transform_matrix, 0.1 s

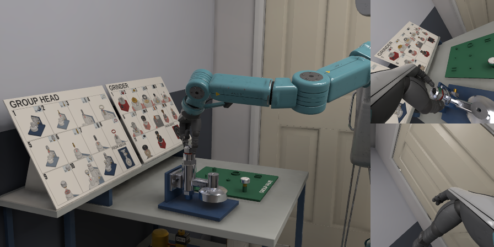R 311 -463 362, 94 33 -1, 32 -89 32, 96, tips 15 -12 123, 21 106 124, 4 106 125. L 452 597 183, 0 0 -100, -88 48 0, 27, tips 16 -17 124, 16 -75 125, 7 -43 70. Base. Camera -304 1555 485, 62 -76 -19, -78 -63 1
right matrix: -0.095 0.318 0.943 0.311 0.311 -0.891 0.332 -0.463 0.946 0.325 -0.015 0.362; gripper: 0.096; thumb: 0.015 -0.012 0.123; index: 0.021 0.106 0.124; middle: 0.004 0.106 0.125
left matrix: -0.483 -0.875 0.001 0.452 -0.875 0.483 0.000 0.597 0.000 -0.001 -1.000 0.183; gripper: 0.027; thumb: 0.016 -0.017 0.124; index: 0.016 -0.075 0.125; middle: 0.007 -0.043 0.070
base: 0.000 0.000 0.000

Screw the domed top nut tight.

right matrix: -0.095 0.318 0.943 0.311 0.311 -0.891 0.332 -0.464 0.946 0.325 -0.014 0.362
left matrix: -0.316 -0.949 0.001 0.452 -0.949 0.316 0.000 0.598 0.000 -0.001 -1.000 0.183; gripper: 0.028; thumb: 0.016 -0.017 0.125; index: 0.016 -0.076 0.125; middle: 0.007 -0.043 0.074
